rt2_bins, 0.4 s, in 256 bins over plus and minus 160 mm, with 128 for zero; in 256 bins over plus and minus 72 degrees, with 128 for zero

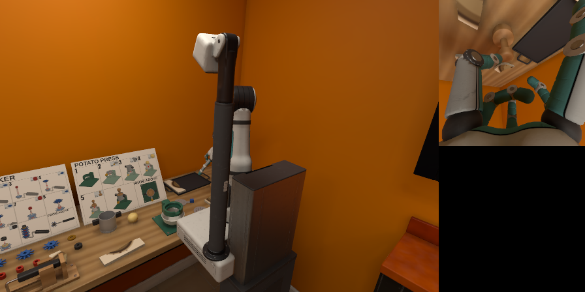R 499 -222 165, 40 -20 -89, 89 -15 43, 67, tips 0 -41 147, 112 -37 129, 24 33 147, -25 35 147, 20 6 93. Base. Camera -554 590 767, 74 -59 -34, -61 -79 5

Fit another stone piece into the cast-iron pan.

0 115 52 116 138 127 91 148 128 128 128 128 128 128 128 128 128 128 128 128 128 128 128 128 128 128
